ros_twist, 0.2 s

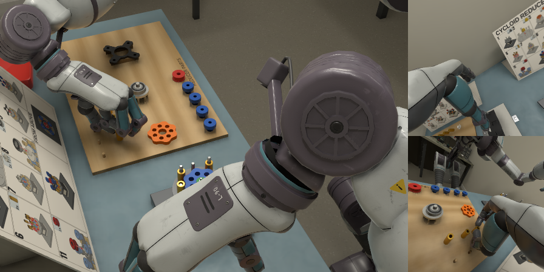R 706 -179 824, -12 12 -98, -70 69 17, 2, tips 24 41 133, 27 72 135, 9 55 78. L 734 276 1047, 0 0 -100, -100 0 0, 119, tips 22 14 152, 30 -130 154, 6 -130 154. Camera 824 529 1538, -27 -65 -72, -93 37 1

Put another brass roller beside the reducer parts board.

right_twist: {linear: {x: 0.000, y: 0.000, z: 0.000}, angular: {x: 0.00, y: 0.00, z: 0.00}}
right_gripper: {position: 0.003}
right_thumb: {thumb_x: -0.001, thumb_y: -0.005, thumb_z: 0.001}
right_index: {index_x: -0.001, index_y: 0.006, index_z: 0.001}
right_middle: {middle_x: 0.000, middle_y: 0.000, middle_z: 0.000}
left_twist: {linear: {x: 0.000, y: 0.000, z: 0.000}, angular: {x: 0.00, y: 0.00, z: 0.00}}
left_gripper: {position: 0.119}
left_thumb: {thumb_x: 0.000, thumb_y: 0.000, thumb_z: 0.000}
left_index: {index_x: 0.000, index_y: 0.000, index_z: 0.000}
left_middle: {middle_x: 0.000, middle_y: 0.000, middle_z: 0.000}
